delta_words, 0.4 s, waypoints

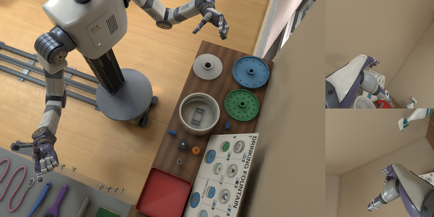R -429 776 104, 38 -92 -6, 23 16 -96, 72, tips 15 -12 123, 15 106 124, 6 43 75, -10 40 66, -21 39 60. L 154 823 622, -45 -5 -89, -82 42 39, 96, tips 15 12 123, 21 -106 124, 4 -106 125, -13 -107 122, -28 -104 102. Base. Camera 1177, -3 94 34, 100 4 0

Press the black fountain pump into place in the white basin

R right 56 down 18 near 71 tipaway 30 ccw 27 tipright 48 close 1t500500500i500500500m500500500r500500500l499500501 L right 0 B500500500
